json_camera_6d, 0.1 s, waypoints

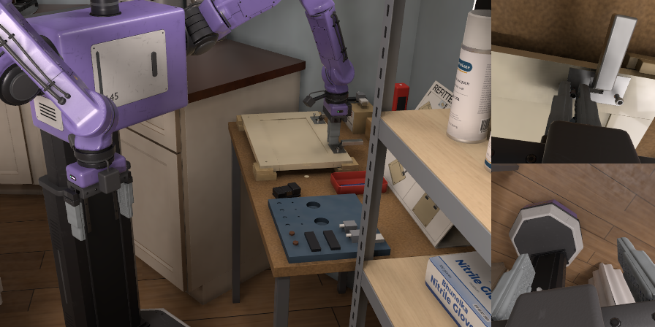R -262 105 1071, -1 90 44, -67 32 -66, 94. L 264 -73 1760, 0 90 44, 14 43 -89, 8. Base. Camera 1548, 1 -90 -44
{"right": {"position": [-0.262, 0.105, 1.071], "rotation": [0.738, 0.304, -0.603, -0.675, 0.322, -0.664], "gripper": 0.094}, "left": {"position": [0.264, -0.073, 1.760], "rotation": [0.990, -0.057, 0.128, 0.140, 0.434, -0.890], "gripper": 0.008}, "base": [0.000, 0.000, 0.000]}

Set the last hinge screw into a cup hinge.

{"right": {"position": [-0.262, 0.105, 1.071], "rotation": [0.744, 0.301, -0.597, -0.669, 0.325, -0.669], "gripper": 0.094}, "left": {"position": [0.263, -0.073, 1.760], "rotation": [0.989, -0.060, 0.138, 0.150, 0.439, -0.886], "gripper": 0.005}, "base": [0.000, 0.000, -0.001]}
